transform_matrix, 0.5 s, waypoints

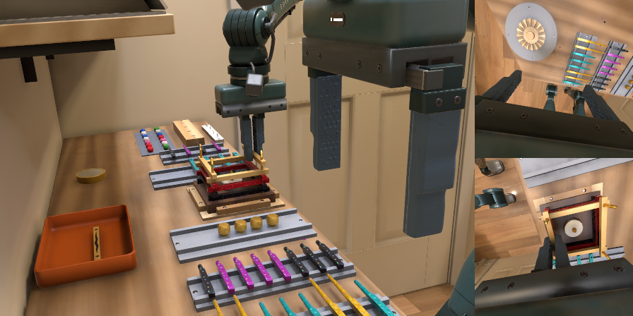R 467 -263 72, 0 0 -100, 100 1 0, 7. L 532 207 201, 0 0 -100, 0 -100 0, 110. Base. Camera 695 470 322, -25 -91 -32, -96 28 -6
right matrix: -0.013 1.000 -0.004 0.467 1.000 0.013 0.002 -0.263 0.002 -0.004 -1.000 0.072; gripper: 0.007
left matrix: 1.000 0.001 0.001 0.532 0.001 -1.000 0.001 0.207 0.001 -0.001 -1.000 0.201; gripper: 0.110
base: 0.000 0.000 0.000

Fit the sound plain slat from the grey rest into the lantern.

right matrix: -0.013 1.000 -0.001 0.467 1.000 0.013 0.002 -0.263 0.002 -0.001 -1.000 0.062; gripper: 0.000
